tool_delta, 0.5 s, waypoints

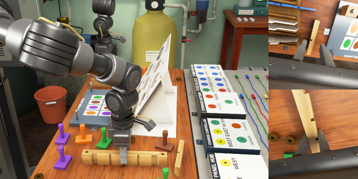R -40 597 705, 0 100 0, -6 0 -100, 24. L -142 517 1253, 0 100 0, -18 0 -98, 34. Base. Camera 624, -1 45 89, 100 2 0

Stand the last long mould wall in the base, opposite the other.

R500500465500500500476 L500500500 B500500500
